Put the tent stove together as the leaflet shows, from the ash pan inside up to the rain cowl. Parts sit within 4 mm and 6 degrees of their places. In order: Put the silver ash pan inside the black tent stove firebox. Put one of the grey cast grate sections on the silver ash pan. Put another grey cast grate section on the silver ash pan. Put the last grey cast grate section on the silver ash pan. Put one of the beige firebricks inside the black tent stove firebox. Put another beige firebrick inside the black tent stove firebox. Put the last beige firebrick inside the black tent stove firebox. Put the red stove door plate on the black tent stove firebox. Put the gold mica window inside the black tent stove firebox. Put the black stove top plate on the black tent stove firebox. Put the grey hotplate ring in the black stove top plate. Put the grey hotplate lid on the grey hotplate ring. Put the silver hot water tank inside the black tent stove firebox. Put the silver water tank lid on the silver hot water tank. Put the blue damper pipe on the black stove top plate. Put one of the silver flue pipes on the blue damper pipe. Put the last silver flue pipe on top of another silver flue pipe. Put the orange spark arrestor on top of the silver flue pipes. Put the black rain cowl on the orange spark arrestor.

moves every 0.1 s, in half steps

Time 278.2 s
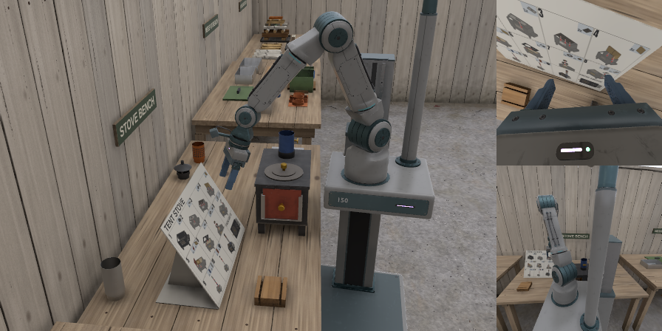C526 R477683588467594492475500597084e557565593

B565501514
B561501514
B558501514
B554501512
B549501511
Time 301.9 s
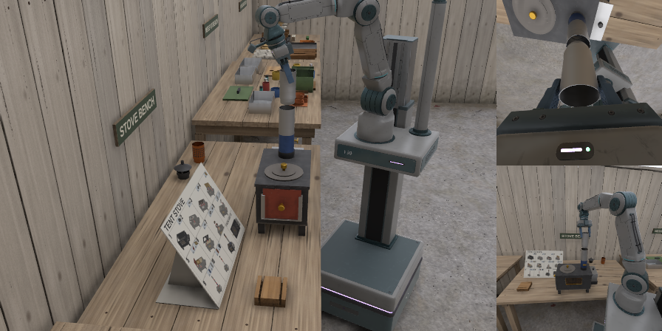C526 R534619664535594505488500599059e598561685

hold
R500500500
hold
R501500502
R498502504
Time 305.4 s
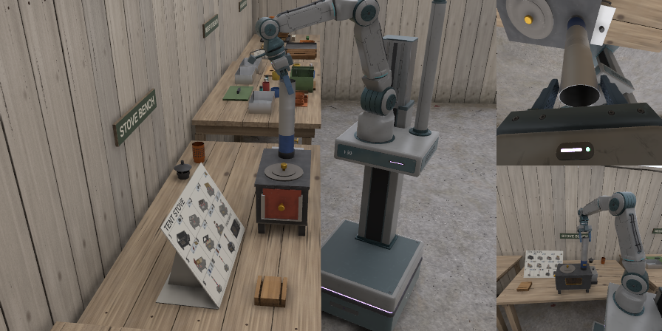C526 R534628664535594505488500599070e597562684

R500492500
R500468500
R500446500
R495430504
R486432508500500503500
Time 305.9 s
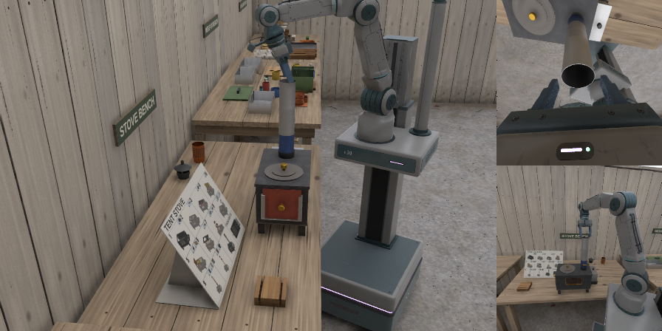C526 R533616665534594504488500599070e598562685

R465458517500502503500
R442488530499502506514
R416520546499504511500
R402542557498506517500
R399556562498508520500
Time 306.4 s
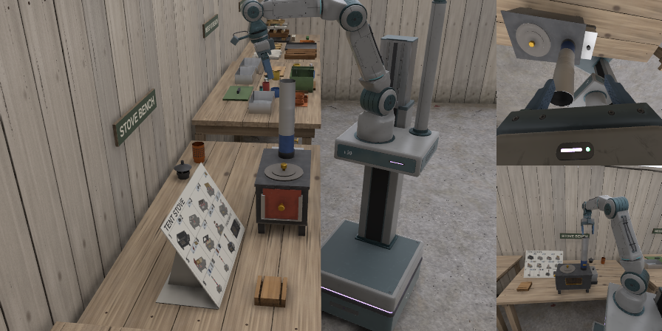C526 R513618676525597502492500600084e588566684

R400564564499510521500
R404570566499510524500
R407572569500510526500
R409574572500510526500
R412576572500510526500
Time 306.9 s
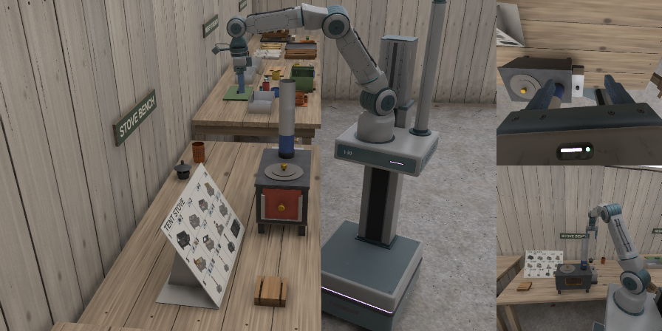C526 R489637694504600500501500600084e575572686

R415576573500510528500
R417576576502512529500
R420576576502512529500
R423578579501512527500
R427578581501510527500
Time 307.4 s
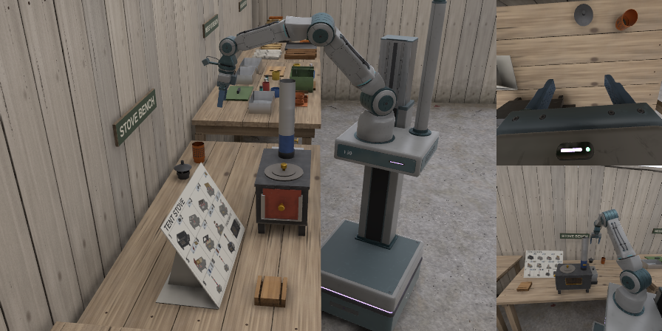C526 R467657715480598502512500599084e563580691

R428578583504510528500
R432580585506510526500
R435582585504510525500
R439582587503510523500
R440582588503510523500e452558543
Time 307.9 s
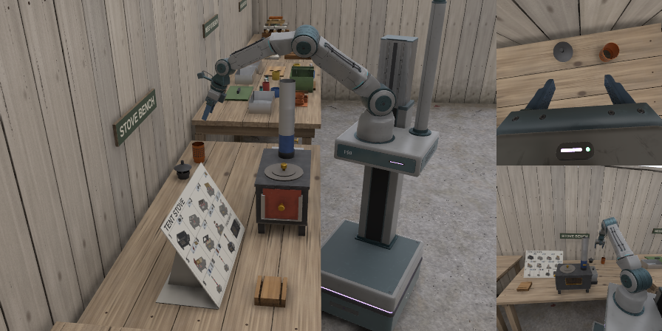C526 R450678738460591509520499598084e551592701

R444584588505508522500
R447586588505508519500
R453590588504506518500
R456592583504506515500
R464592574502504512500
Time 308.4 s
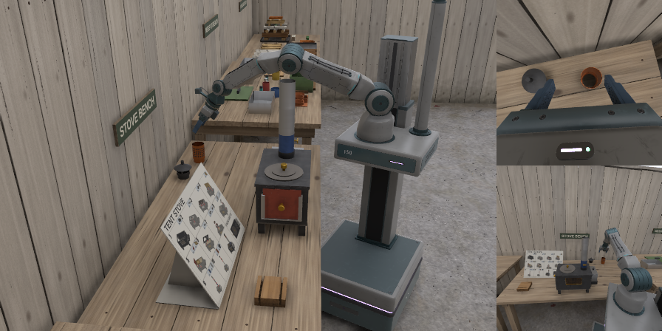C526 R437702762448584515526499596084e539612716

R472588558502504509500
R483572539
R491552517501502504500
R497526505
R500510503
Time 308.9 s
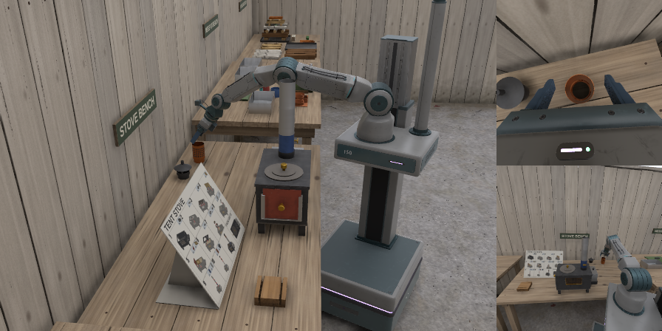C526 R434716769445582517528499596084e535627724

hold
hold
R500524497
R500548497
R499560498
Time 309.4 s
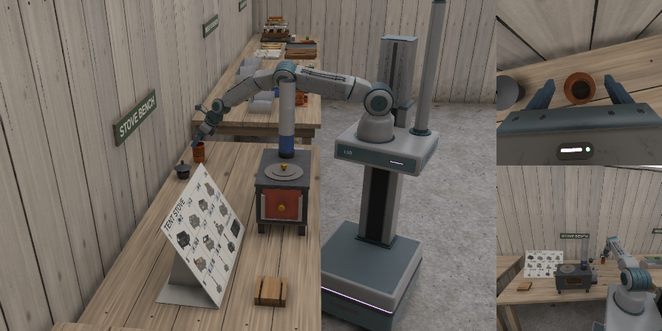C526 R434723769445582517528499596084e535630725

R500552500
R502538499
R500524500500500500483
R500512500
hold
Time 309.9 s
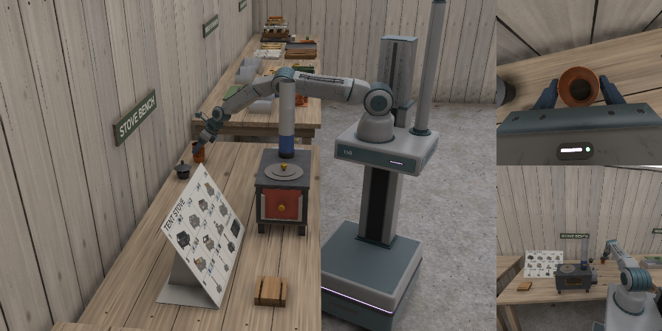C526 R434731769445582517528499596067e534637726

hold
R500500500500500500460
R500500500500500500460
R500500500500498500490
R500500500500498500490
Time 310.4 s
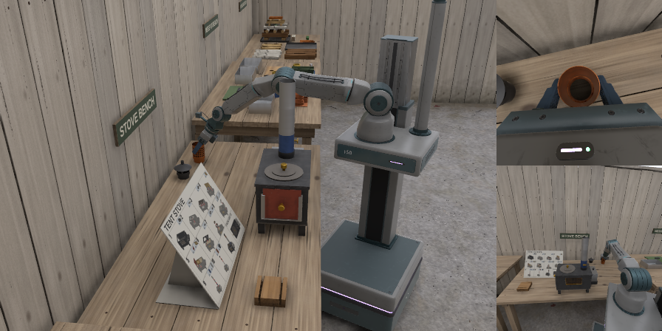C526 R434731769445582516527499596060e534637726

R500496500500500500490
R502474499
R505444496
R515414490
R528398483
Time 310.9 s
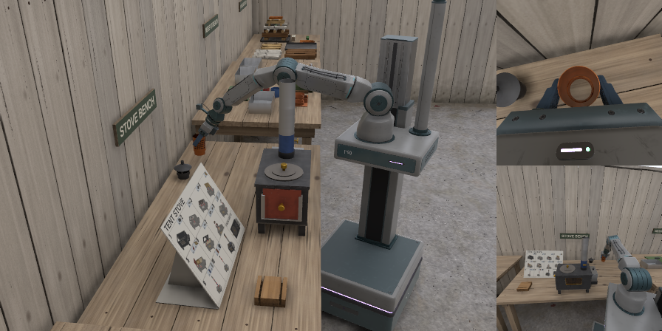C526 R436718768445582517528499596060e535627725

R541388475
R555388469
R565390463499498498500e555382464
R569394458
R571398454500498500500
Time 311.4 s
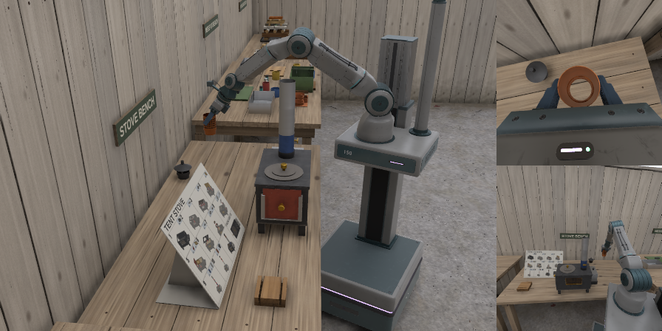C526 R452689758445582515526500596060e548596717

R574402452
R577404449500498500500
R576406445499496498500
R575406443
R574408439502498499500
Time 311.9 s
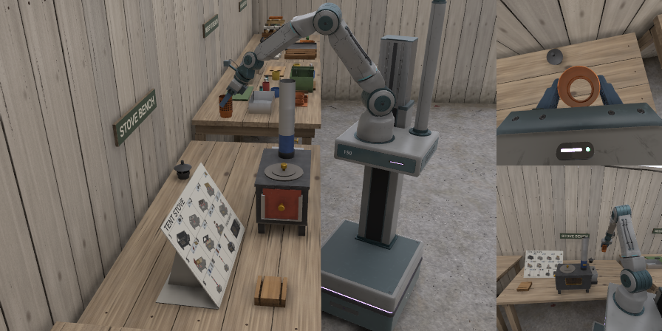C526 R472663743444582514524500597060e571572705

R574410436502498499500
R573412434500496500500
R572412433499496498500
R572412430
R570414427500498500500
